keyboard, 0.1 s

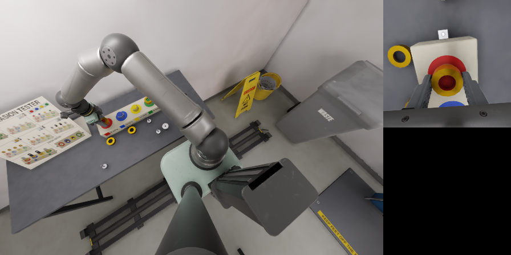R -507 668 304, 0 100 0, -50 0 87, 47. Base. Camera 755, 0 93 37, 100 0 0

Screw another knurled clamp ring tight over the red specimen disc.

> e11 x12
